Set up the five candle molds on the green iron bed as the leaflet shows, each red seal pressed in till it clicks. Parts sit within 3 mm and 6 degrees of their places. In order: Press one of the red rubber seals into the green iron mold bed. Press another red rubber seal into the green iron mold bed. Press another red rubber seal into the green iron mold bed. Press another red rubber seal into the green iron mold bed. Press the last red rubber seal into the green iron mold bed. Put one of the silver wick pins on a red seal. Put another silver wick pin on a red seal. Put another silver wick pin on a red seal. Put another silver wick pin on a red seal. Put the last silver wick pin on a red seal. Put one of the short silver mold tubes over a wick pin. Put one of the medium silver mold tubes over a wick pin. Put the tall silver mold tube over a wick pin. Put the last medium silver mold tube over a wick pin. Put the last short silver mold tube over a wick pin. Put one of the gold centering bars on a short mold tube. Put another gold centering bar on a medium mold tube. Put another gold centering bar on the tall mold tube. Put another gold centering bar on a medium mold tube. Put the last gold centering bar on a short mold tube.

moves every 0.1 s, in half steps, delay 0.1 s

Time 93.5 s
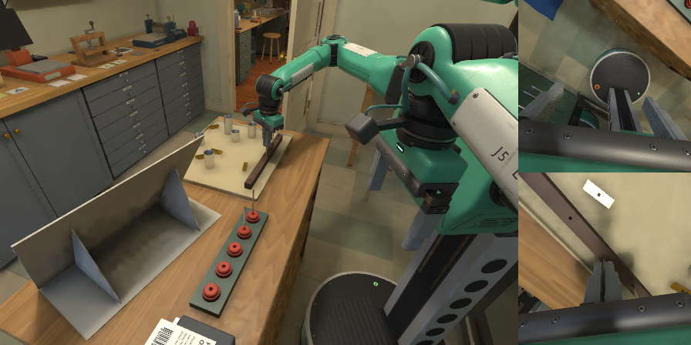C537 R513635473500600500437500578003e578567539 L552574325500600500493500600110e566544237

R503434494
R508418473500496500500
R516422446500492500500
R519444420500490498500
R520466402500488498500e424480467
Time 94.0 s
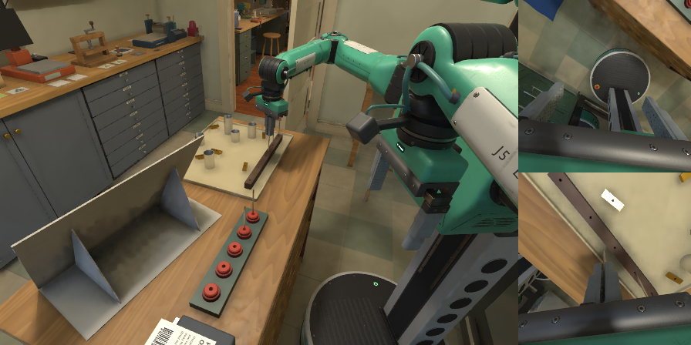C537 R515619465499600500435500576003e575564538 L552574325500600500493500600110e566544237

R519486396500486500500e417476458
R519496392500486500500
R517500393498486500500
R513502391498486500500
R509506392498486500500
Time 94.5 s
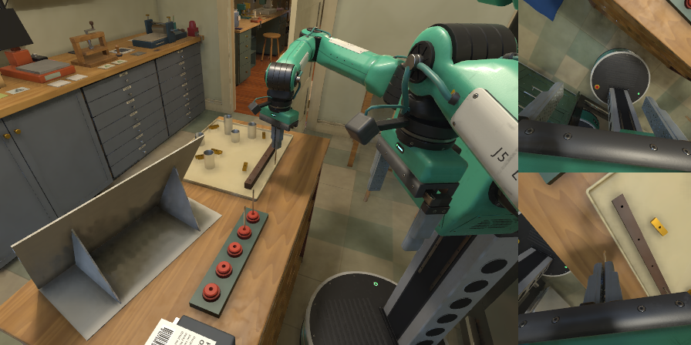C537 R519616437500600500426500567003e553559526 L552574325500600500493500600110e566544237

R503508391500486500500
R497508395500488500500e414494407
R493506394498488502500e424494408
R487506393498486502500e431496405
R480506396498486500500
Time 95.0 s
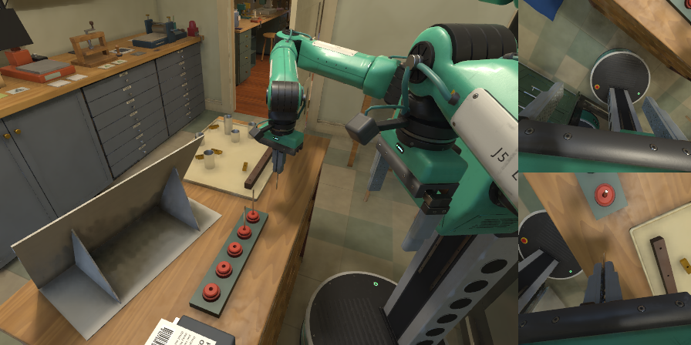C537 R517619405500600500417500556003e526557497 L552574324500600500493500600110e566544237

R472506399500486500500
R463506402500486502500
R453506406498486502500
R444508413498486502500
R433508420498486502500
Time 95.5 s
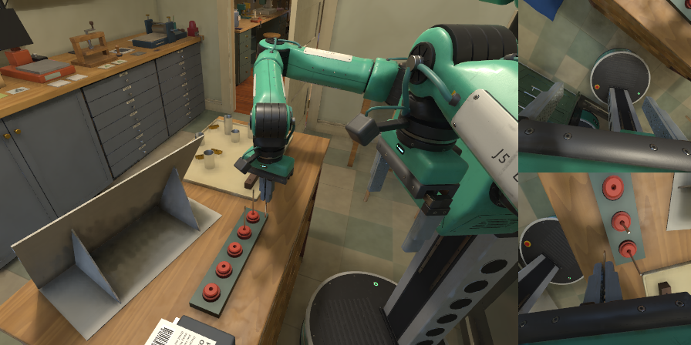C537 R508621382500600500411500546003e516559476 L552574324500600500493500600110e566544237

R427510429498488502500
R431512446498490502500
R441514461500490502500
R464508483
R486502496
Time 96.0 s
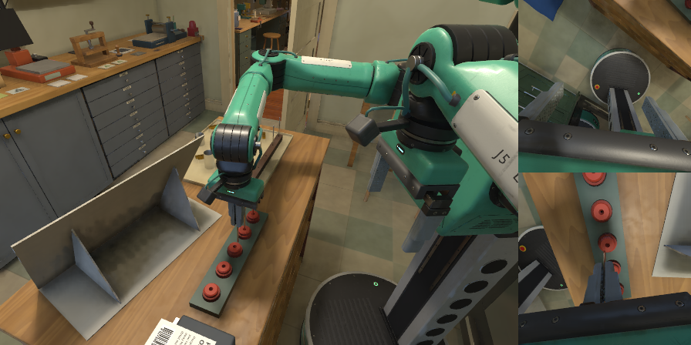C537 R491624365500600500407500536003e511562457 L552574324500600500493500600110e566544237

hold
hold
R501498504
hold
R501498504
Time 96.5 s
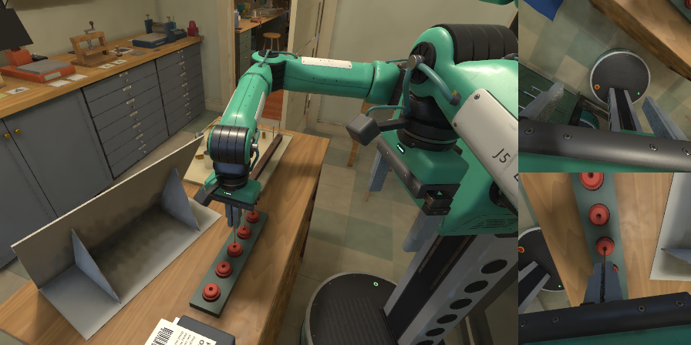C537 R490624365500600500407500536003e511563456 L552574324500600500493500600110e566544237

R499498506
hold
R501498504
hold
hold
R502506500
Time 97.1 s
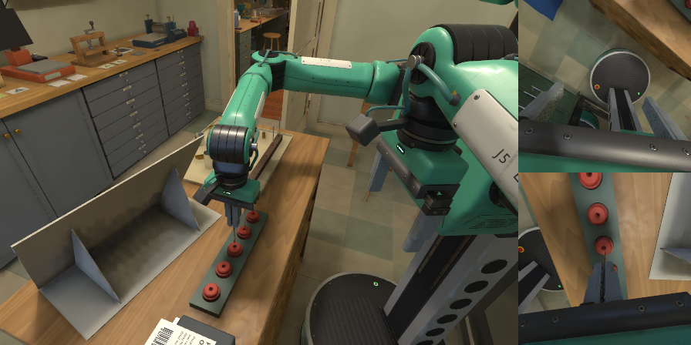C537 R490624366500600500407500536003e511563456 L552574324500600500493500600110e566544237

R502514500
R504518501
R504516503
R504516503
R502518502
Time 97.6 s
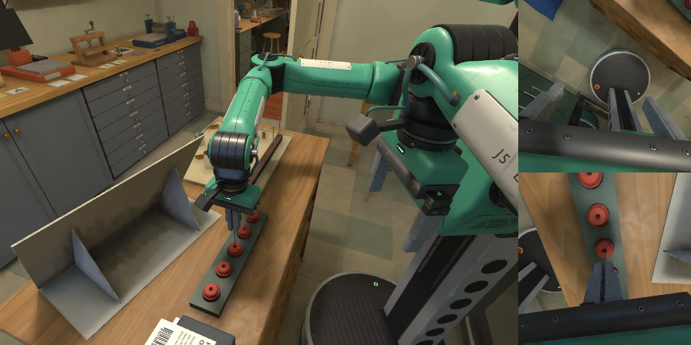C537 R490628366500600500407500536003e511565456 L552574324500600500493500600110e566544237

R502522502
R502520502e500506498
R502512502
hold
hold
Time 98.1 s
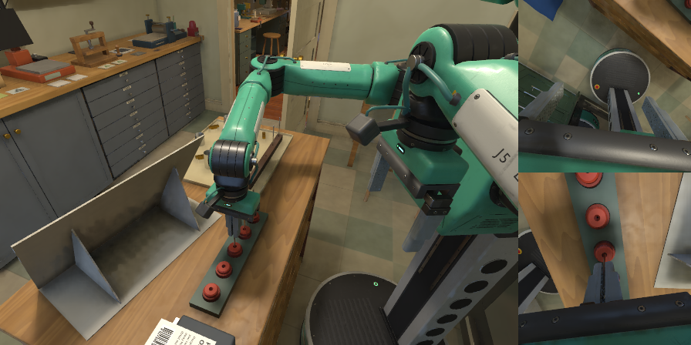C537 R490633366500600500407500536003e511566456 L552574324500600500493500600110e566543237

hold
R502502502500500500529
hold
hold
hold
R504490503
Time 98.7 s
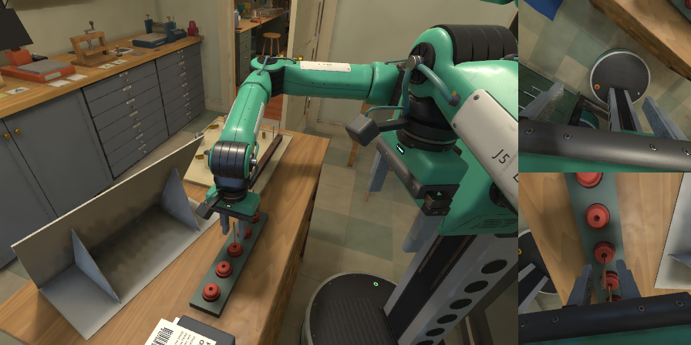C537 R490633366500600500407500536032e511566456 L552574324500600500493500600110e566544237

R501460504
R501428504
R505404507
R514400518500502500500
R533430549500506500500
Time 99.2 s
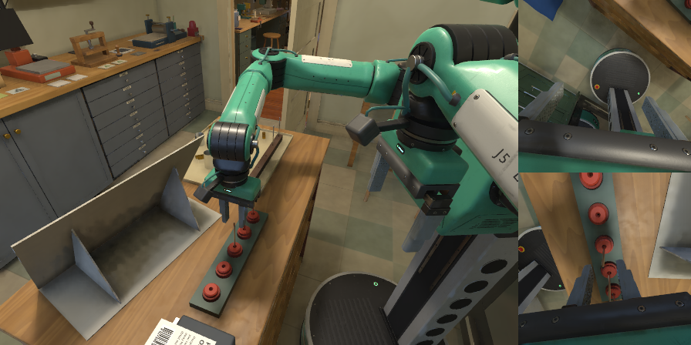C537 R491617367499600500407500537032e511557458 L552574324500600500493500600110e566543237

R551470582500510498500
R554494603500512498500
R550504606500514500500
R546508605500514500500e538504602
R543510609500514498500e546500601
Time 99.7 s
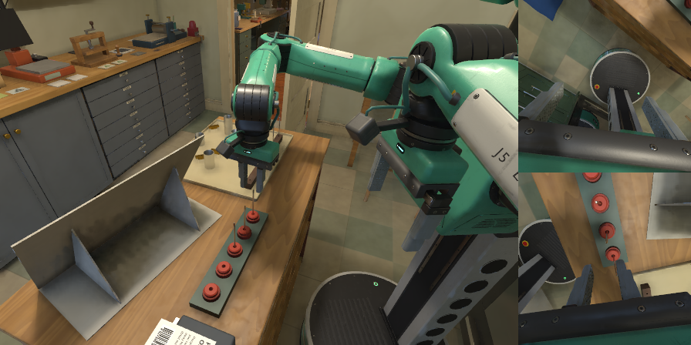C537 R502611389499600500411499546032e519555484 L552574325500600500493500600110e566544237

R539508611500512498500
R533508612500512498500
R528508613502514498500
R528508613502514500500
R527508613500512500500
